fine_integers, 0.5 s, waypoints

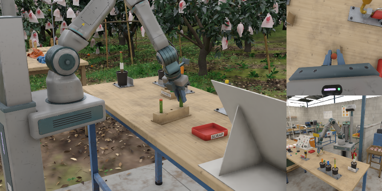R 498 -234 75, 42 3 -91, 9 -100 1, 16. Base. Camera -485 -1195 480, 60 75 -27, 78 -63 -2
49803,-23359,7463,-30565,-1360,-6735,1552,0,0,0

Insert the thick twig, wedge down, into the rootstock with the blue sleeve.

50806,-22106,13603,-30564,-1360,-6758,1250,74,0,8
